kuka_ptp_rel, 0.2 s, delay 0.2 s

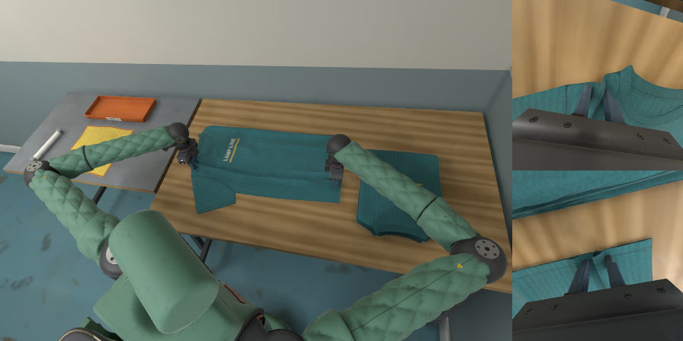R joints 84 36 -90 105 84 -88 -39, 741 -70 15, -1 0 -100, -95 -32 1, 29. L joints 91 89 -99 125 85 -83 -35, 542 519 14, 0 0 -100, 95 32 0, 23. Torso joints 548. Base. Camera 71 -327 1078, 43 43 -80, 54 -83 -16

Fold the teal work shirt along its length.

R: PTP_REL {A1 -0.01, A2 0.06, A3 0.02, A4 0.04, A5 -0.02, A6 0.08, A7 -0.03}
R: GRIP(10.0)
L: PTP_REL {A1 -0.02, A2 0.03, A3 0.01, A4 0.01, A5 -0.03, A6 0.10, A7 -0.06}
L: GRIP(7.2)
